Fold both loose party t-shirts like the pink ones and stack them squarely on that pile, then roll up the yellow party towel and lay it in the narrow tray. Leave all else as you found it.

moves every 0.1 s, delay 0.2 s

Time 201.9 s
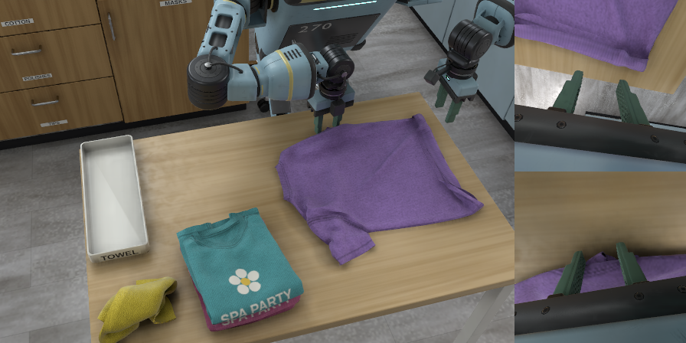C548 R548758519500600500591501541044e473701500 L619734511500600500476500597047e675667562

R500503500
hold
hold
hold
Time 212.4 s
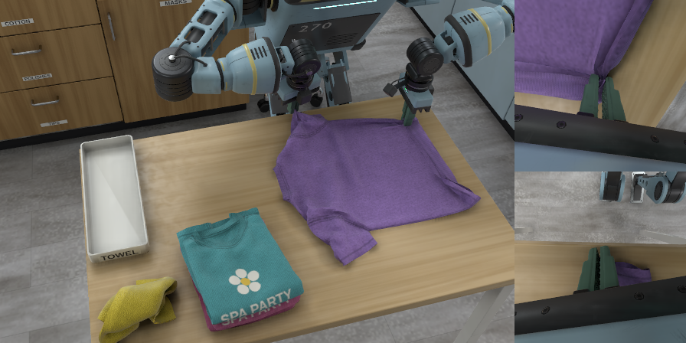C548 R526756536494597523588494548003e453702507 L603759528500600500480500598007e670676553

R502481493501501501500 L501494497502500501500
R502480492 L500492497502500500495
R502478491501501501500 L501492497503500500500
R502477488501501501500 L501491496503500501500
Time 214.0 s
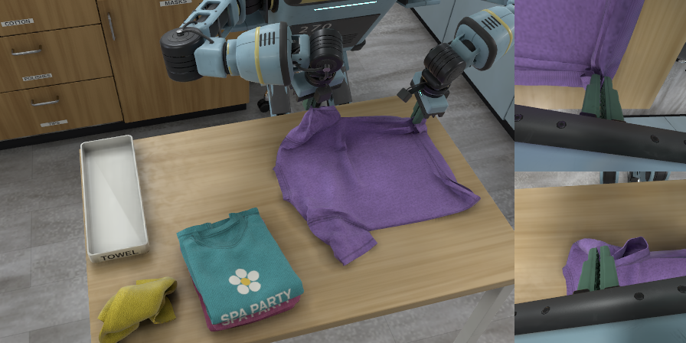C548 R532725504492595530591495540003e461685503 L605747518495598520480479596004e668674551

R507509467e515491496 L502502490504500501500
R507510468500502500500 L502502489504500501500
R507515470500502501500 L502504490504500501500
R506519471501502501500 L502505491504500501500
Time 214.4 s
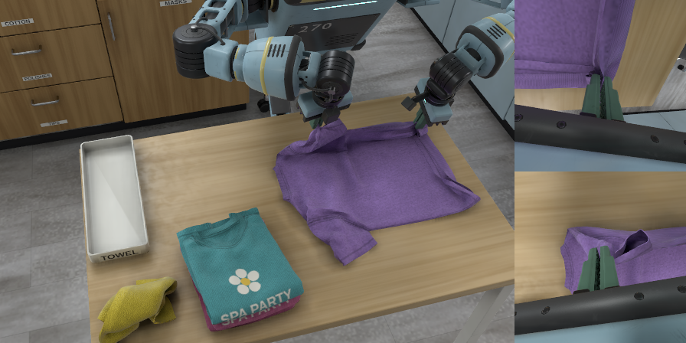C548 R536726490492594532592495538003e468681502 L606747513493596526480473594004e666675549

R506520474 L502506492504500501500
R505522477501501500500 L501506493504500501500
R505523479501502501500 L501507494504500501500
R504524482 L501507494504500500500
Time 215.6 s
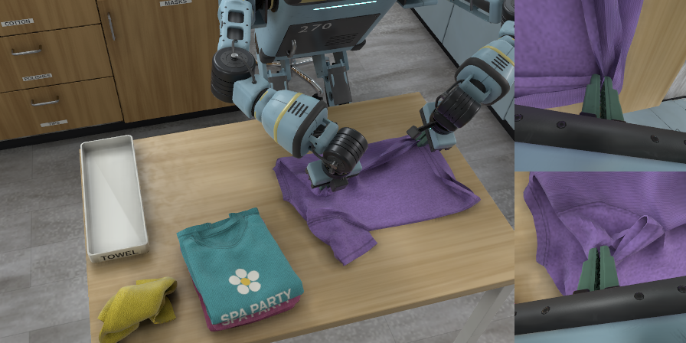C548 R541754467491593536595496532003e488694498 L608755506490591540481459589004e659684542

hold
hold
hold
R499501504495500499500 L501500499495500499510
R498501507490500498500 L501499497491500498515
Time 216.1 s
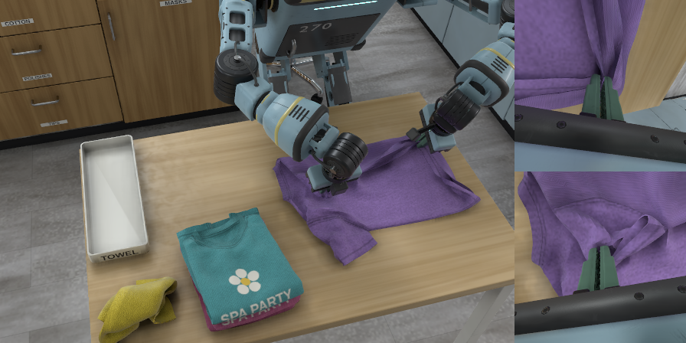C548 R541755466491593537595496532003e489696498 L608755506490591541481458589004e659685542

R498499508489500497500 L501498497489500498500
R499499506490500497511 L501499496489500497509
R500499503494500498500 L501500495489500497500e505489505
R500499500498500499521 L501499493489500498500e503489504
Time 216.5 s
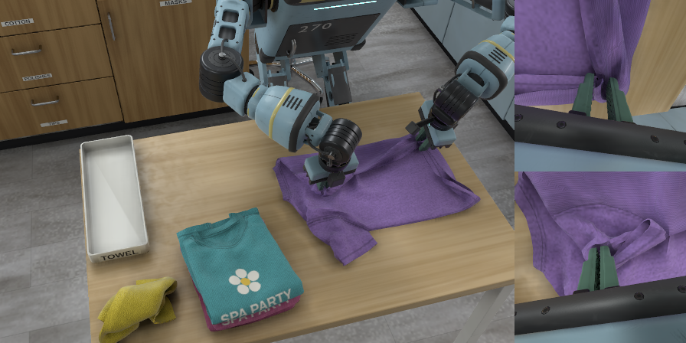C548 R540755469494597524595498532003e481694498 L608755504493596529480471594025e661682544

R500498499 L502498491490500498500
R500497500 L503499490492500498500
R500493499497497499500 L503499487493500498500
R501489499493494498503 L504500484493500498503
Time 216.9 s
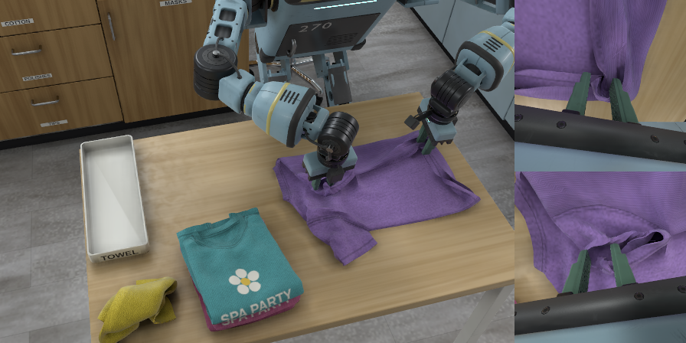C548 R540754469495598520595498533029e478693499 L609755500497599512480487597028e663678546

R503484499491492497500e490487502 L505499483492500498500
R504482499492491497504e492486502 L506498485493500498504
R505483498494488497500 L507495487496500499500
R507486497497484498504 L508492488498500500504
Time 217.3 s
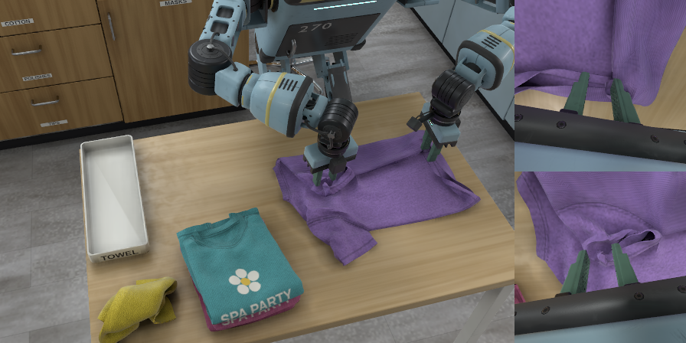C548 R541748469498600508590499543036e474689499 L611754494500600502479498598034e663677546

R510488495498482499500 L510488489
R513488494498481499503 L512484490500500500504
R514489494498481499500 L513482491
R515490493498482499503 L512481492500500500504
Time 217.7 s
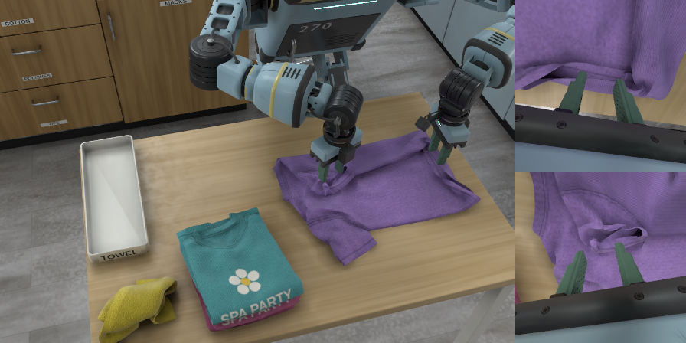C548 R545742467499600504576499565043e477686499 L615749489500600500479500598042e663676546

R514491492498482499500 L512481493
R513493493498483499500e510494500 L511483494
R508496496498490499500 L507490497
R503499499
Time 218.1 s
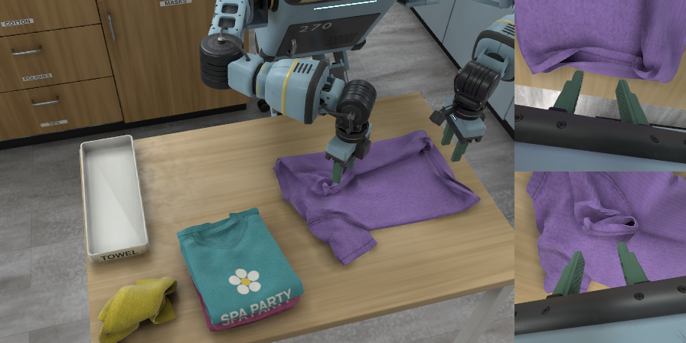C548 R551739464499600501558499581046e482685498 L620742486500600500479500598046e664674548

hold
R500500500500500500500
B501499500
B508495500
B521488501
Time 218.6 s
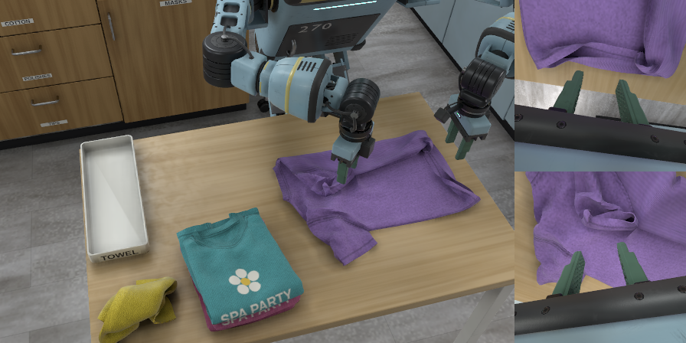C548 R552738463500600500553500585046e483684498 L621740485500600500479500598046e664673548

B534480501
B542475501
B543475501
B538478501
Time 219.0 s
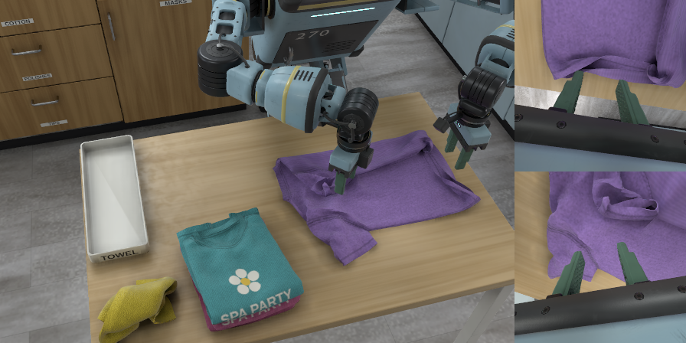C548 R548738449500600500553500585046e479684484 L617740471500600500479500598046e660673534

B527484500
B512493500
hold
hold
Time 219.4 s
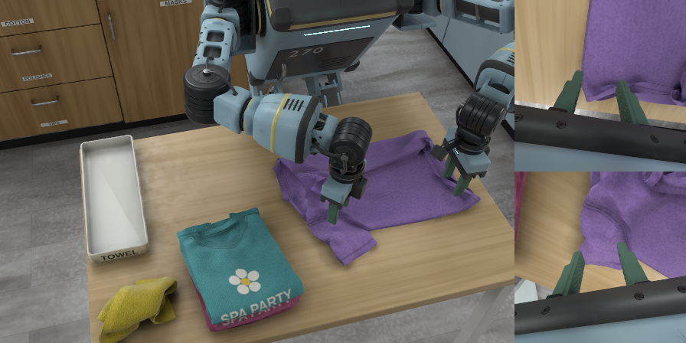C548 R544739434500600500553500585046e476684471 L613741457500600500479500598046e657673521

hold
L499501498
hold
hold
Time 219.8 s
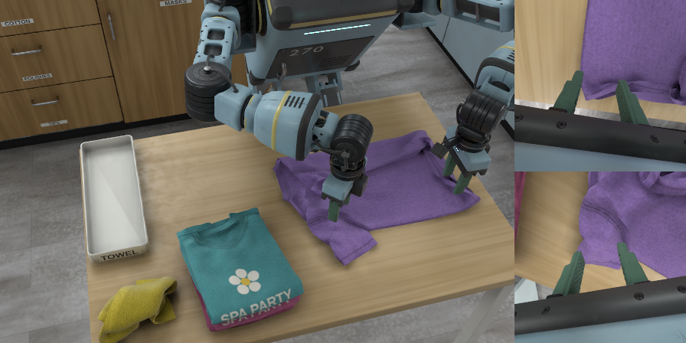C548 R545738436500600500553500585046e476684471 L614740459500600500479500598046e657673521

R500500501
hold
hold
R502501498500493500500 L501501500
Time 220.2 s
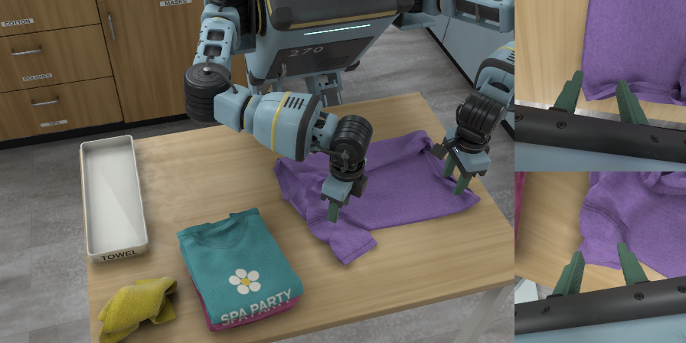C548 R545738436500600500553500585046e476684471 L614740458500600500479500598046e657673521

R504503497500486500500 L503502500500501500500
R506504496500483500500 L504504499
R507505496500482500500 L505504499500501500500
R507505496500482500500 L505504500500502500500
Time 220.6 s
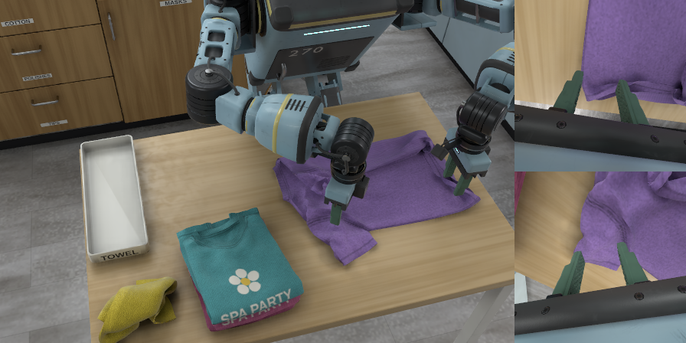C548 R546739435500600500538500592046e478685470 L614741458500600500480500598046e657673521

R507505495500483500500 L505504500
R508505494499483500500 L505504500500501500500
R508505494499483500500 L505504499500501500500
R508506494500483500500e511501500 L505505499500502500500
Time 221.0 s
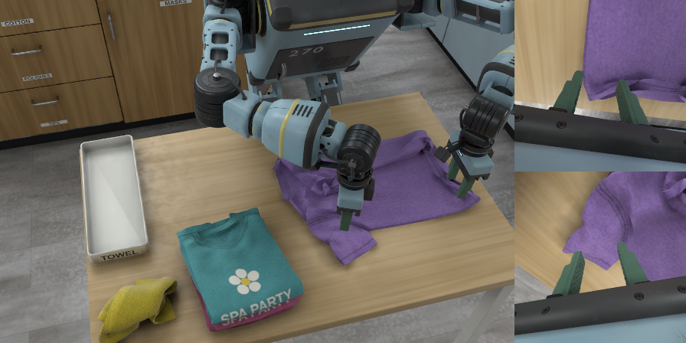C548 R549741433500600500512500599046e482687470 L617743458500600500482500598046e658675522

R508506495500483500500e511501500 L505505499
R507505495500483500500e511502500 L506504499500501500500
R508505495500483500500 L505504499500501500500
R507505495500483500500 L505504500500501500500
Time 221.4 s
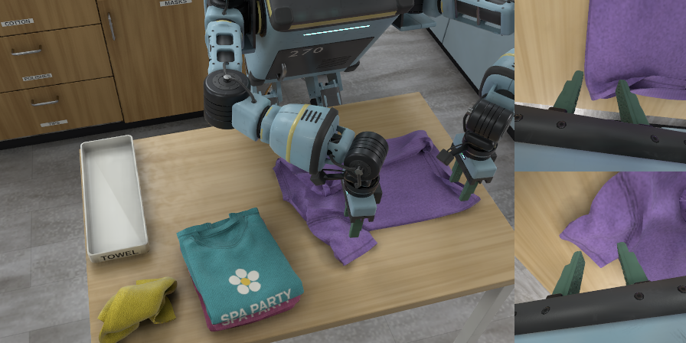C548 R552743431500600500489500599046e486688470 L619745458500600500484500599046e659676522

R507505495500483500500 L505504500500501500500
R506503495499483500500 L504503499500501500500
R505503497499484500500 L503503499500501500500
R502502498500491500500 L502502500
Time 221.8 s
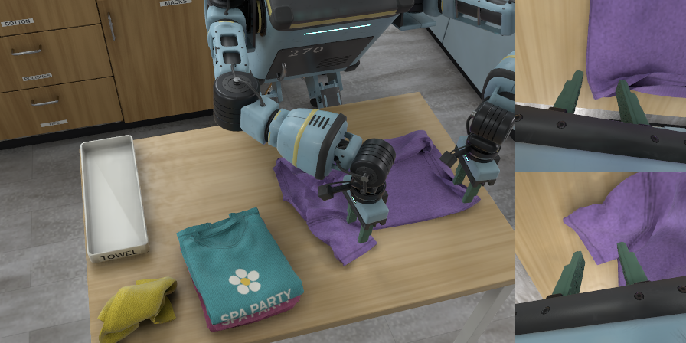C548 R556746428500600500461500592046e491690470 L621747457500600500485500599046e659677522

R501501499500497500500
R500500500
hold
R499501500 L500500500
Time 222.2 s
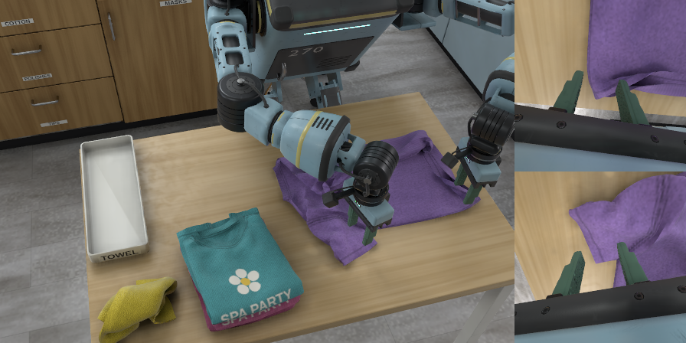C548 R556746428500600500453500588046e492690471 L622747457500600500486500599046e660677523

R499505497500499500500 L503503499500497500500
R498509494500498500500 L507508497500493500500
R498512493500498500500 L509511496500492500500
R498514493500498500500 L508512497500492500500
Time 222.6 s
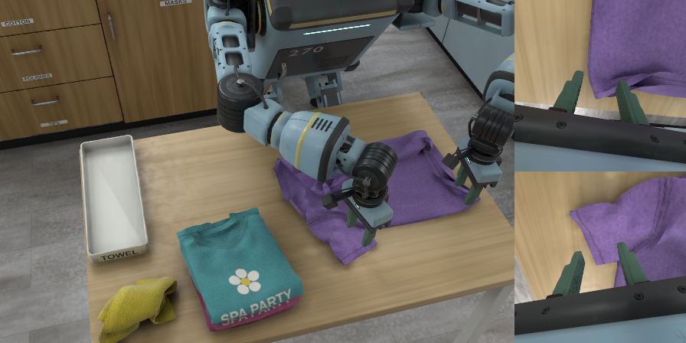C548 R556748427500600500452500588046e492691471 L622748457500600500483500599046e660677523

R498514494500498500500 L506513498500491500500
R498514496500498500500 L504513498500492500500
R499514497 L502513499500495500500
R500514499e500504501 L501513500
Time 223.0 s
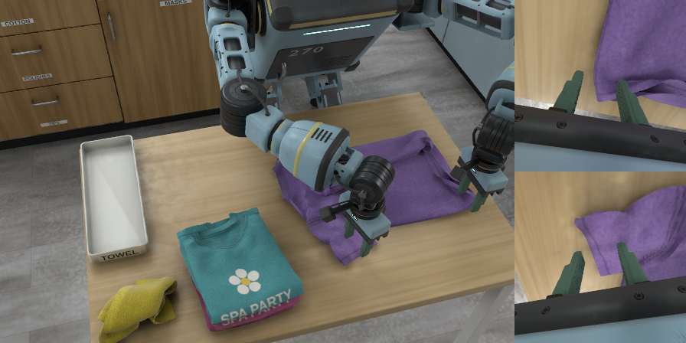C548 R555753424500600500450500586046e494694471 L626754456500600500470500595046e660680522

R500512500 L500512500
R500508500 L500509500
R500505500 L500505500
hold
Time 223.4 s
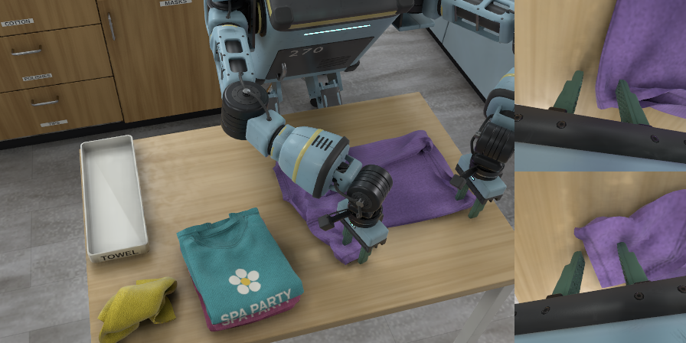C548 R555759424500600500449500586046e494696471 L626759456500600500467500595046e660683522

hold
R500503500500500500494 L500503500500500500493
hold
R500503500
R500503500500500500497
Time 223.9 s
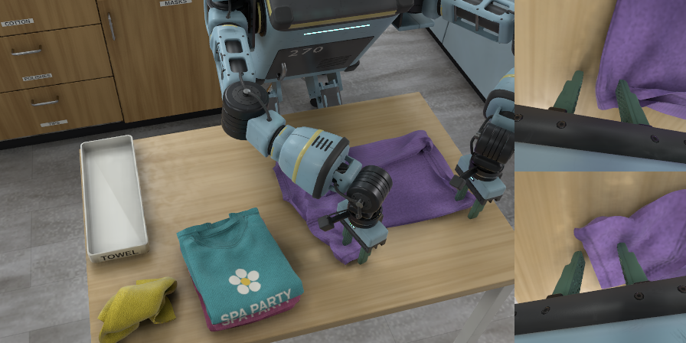C548 R555759424500600500449500586040e495697471 L626759456500600500467499595039e660684522

R500503500500500500490
hold
R500503499499500500509
hold
